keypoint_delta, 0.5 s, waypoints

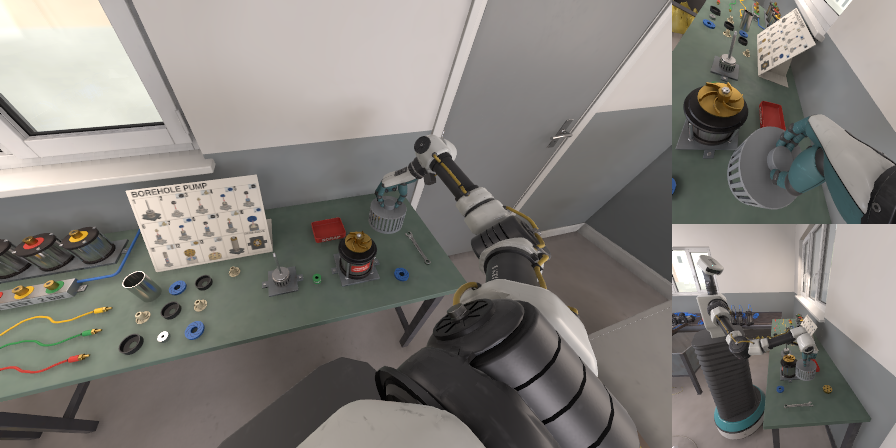R 186 505 597, -1 100 -2, -96 -1 28, 31, tips 15 23 124, 24 69 126, 6 70 125, -10 43 56, -22 41 51. Base. Head -35 45. Camera 716, 0 71 70, 100 0 0

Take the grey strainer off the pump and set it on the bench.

R501604496485500507513500499t503529491i497485496m500486495r500500500l500500500
